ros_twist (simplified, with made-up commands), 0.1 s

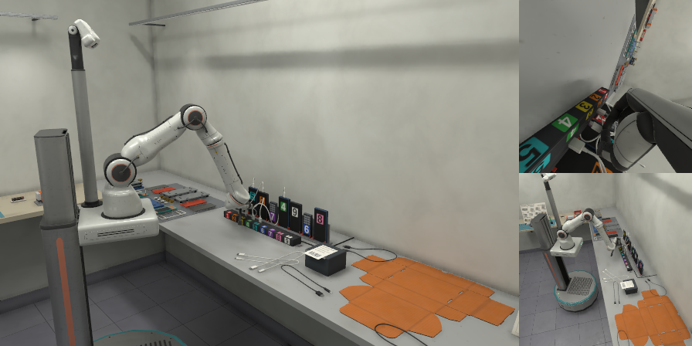R 671 246 859, 78 50 -38, -58 81 -12, 0, tips 24 57 155, 26 75 156, 9 64 89, -14 62 80, -31 59 72. Base. Camera 18 -1691 1538, 34 91 -24, 94 -35 -1

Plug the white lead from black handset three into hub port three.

twist: {linear: {x: 0.006, y: 0.014, z: -0.018}, angular: {x: 0.00, y: 0.00, z: 0.00}}
gripper: {position: 0.000}
thumb: {thumb_x: 0.000, thumb_y: 0.000, thumb_z: 0.000}
index: {index_x: 0.000, index_y: 0.000, index_z: 0.000}
middle: {middle_x: 0.000, middle_y: 0.000, middle_z: 0.000}
ring: {ring_x: 0.000, ring_y: 0.000, ring_z: 0.000}
little: {little_x: 0.000, little_y: 0.000, little_z: 0.000}
cmd_vel: {linear: {x: 0.000, y: 0.000}, angular: {z: 0.00}}
